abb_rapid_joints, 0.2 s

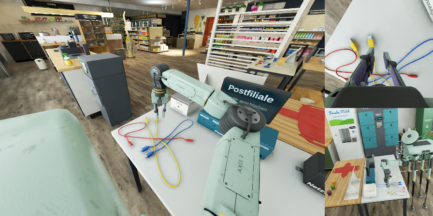R joints -8 104 -80 86 -77 101 -128, 560 438 70, 0 1 -100, 70 -72 0, 24. Torso joints 579. Base. Camera 217 63 475, 57 59 -58, 72 -69 0
MoveAbsJ [-8.0,103.6,-79.5,86.0,-77.0,100.7,-127.8], vmax, fine, tool0;
g_MoveTo 24.3;
Set_torso [578.8];
Set_base [0.0,0.0,0.0];

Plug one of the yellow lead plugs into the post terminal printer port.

MoveAbsJ [-0.5,104.5,-78.9,91.5,-74.8,100.2,-111.0], vmax, fine, tool0;
g_MoveTo 20.7;
Set_base [0.1,0.0,0.0];
